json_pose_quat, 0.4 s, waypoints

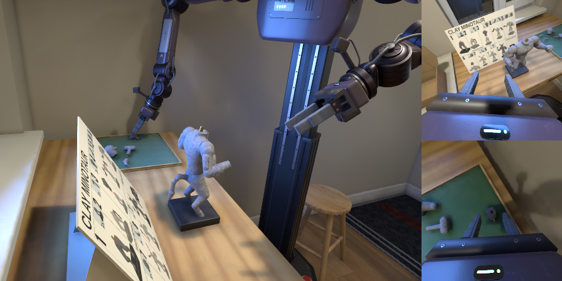R 259 -575 58, 30 -40 -87, -79 -61 0, 48. L 474 188 316, 57 -55 -61, -79 -57 -22, 59. Base. Camera 1006 368 474, -76 -55 -36, -61 79 8
{"right": {"position": [0.259, -0.575, 0.058], "rotation": [0.115, 0.866, -0.428, 0.232], "gripper": 0.048}, "left": {"position": [0.474, 0.188, 0.316], "rotation": [0.107, 0.778, -0.449, 0.426], "gripper": 0.059}, "base": [0.000, 0.000, 0.000]}

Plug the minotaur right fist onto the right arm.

{"right": {"position": [0.270, -0.585, 0.031], "rotation": [0.117, 0.866, -0.428, 0.233]}, "left": {"position": [0.475, 0.188, 0.316]}}
